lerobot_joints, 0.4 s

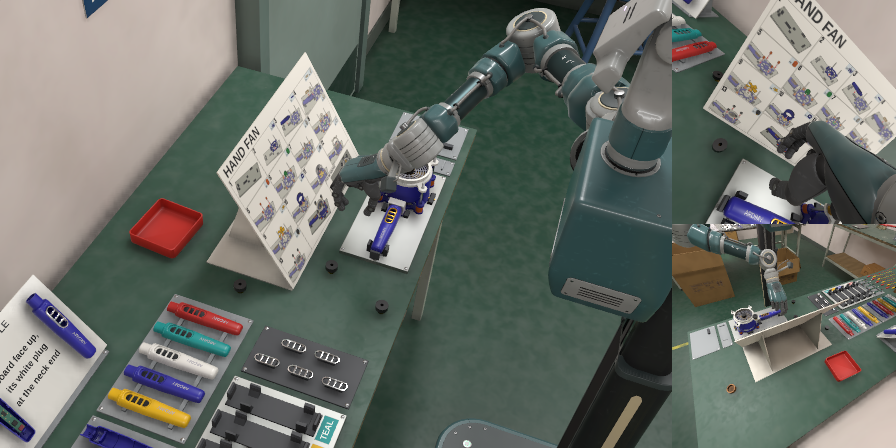R joints 73 61 -101 122 29 -62 82, 485 -182 854, 0 -1 -100, 100 -4 0, 36, tips 14 21 124, 24 73 126, 6 72 125, -10 40 66, -21 39 60. Torso joints 711. Base. Camera 184 906 1963, 21 -66 -72, -94 -35 5
{"j1.pos": 72.6, "j2.pos": 61.4, "j3.pos": -101.1, "j4.pos": 121.6, "j5.pos": 29.3, "j6.pos": -62.5, "j7.pos": 81.9, "grip.pos": 38, "thumb_x.pos": 14.5, "thumb_y.pos": 21.1, "thumb_z.pos": 124.4, "index_x.pos": 23.9, "index_y.pos": 72.7, "index_z.pos": 125.6, "middle_x.pos": 6.0, "middle_y.pos": 72.1, "middle_z.pos": 125.1, "ring_x.pos": -9.9, "ring_y.pos": 39.9, "ring_z.pos": 66.0, "little_x.pos": -21.4, "little_y.pos": 38.6, "little_z.pos": 59.8, "t1.pos": 710.8, "forward.pos": 0.0, "left.pos": 0.0, "turn_left.pos": 0.0}

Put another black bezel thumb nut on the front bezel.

{"j1.pos": 74.0, "j2.pos": 61.2, "j3.pos": -103.4, "j4.pos": 118.7, "j5.pos": 33.5, "j6.pos": -48.6, "j7.pos": 65.0, "grip.pos": 38, "thumb_x.pos": 14.6, "thumb_y.pos": 21.0, "thumb_z.pos": 124.5, "index_x.pos": 23.8, "index_y.pos": 72.2, "index_z.pos": 124.8, "middle_x.pos": 6.0, "middle_y.pos": 72.2, "middle_z.pos": 125.0, "ring_x.pos": -9.9, "ring_y.pos": 39.9, "ring_z.pos": 65.9, "little_x.pos": -21.2, "little_y.pos": 38.6, "little_z.pos": 59.9, "t1.pos": 710.2, "forward.pos": 0.1, "left.pos": -0.1, "turn_left.pos": 0.0}
